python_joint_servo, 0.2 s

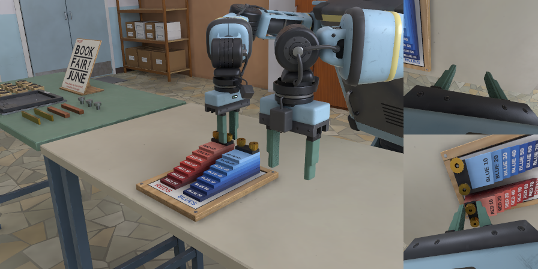R joints 124 3 -106 65 -76 81 -48, 570 3 90, 0 -2 -100, 95 31 0, 27. L joints 124 42 -98 74 97 -90 52, 600 311 136, 1 -1 -100, -33 94 -1, 66. Torso joints 425. Base. Camera 994 852 434, -36 -87 -33, -92 40 -5
right.servo_j([2.159, 0.052, -1.844, 1.133, -1.325, 1.415, -0.846])
right.gripper.move(0.027)
left.servo_j([2.167, 0.729, -1.707, 1.300, 1.699, -1.571, 0.902])
left.gripper.move(0.066)
torso.move(0.425)
base.move(0.000, 0.000, 0.000)

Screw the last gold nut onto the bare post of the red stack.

right.servo_j([2.140, 0.063, -1.809, 1.139, -1.355, 1.432, -1.278])
